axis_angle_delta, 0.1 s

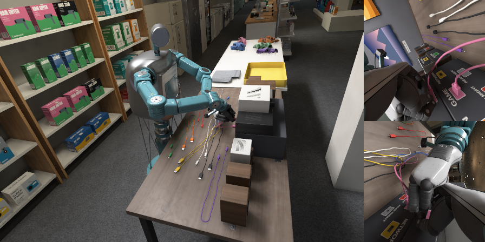R 605 -232 168, 59 1 -80, -9 99 -5, 6, tips 16 31 108, 19 60 108, 6 45 62. L 586 -238 175, 94 -6 -35, 6 100 0, 0, tips 18 -41 105, 19 -49 107, 6 -46 63. Base. Camera 742 -1276 830, -35 78 -52, 94 33 -12

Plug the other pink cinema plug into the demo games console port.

right position: 0.4 0.1 0.2; rotation: 0.06 -0.83 -0.55 0.1; gripper: 0.0; thumb: 0.2 2.7 -1.9; index: 0.6 -2.6 -2.2; middle: 0.0 0.0 0.0
left position: 0.3 0.0 -0.1; gripper: 0.0; thumb: 0.1 -0.8 -0.6; index: 0.2 0.6 -0.6; middle: 0.0 0.0 -0.2
base: 0.0 0.0 0.0
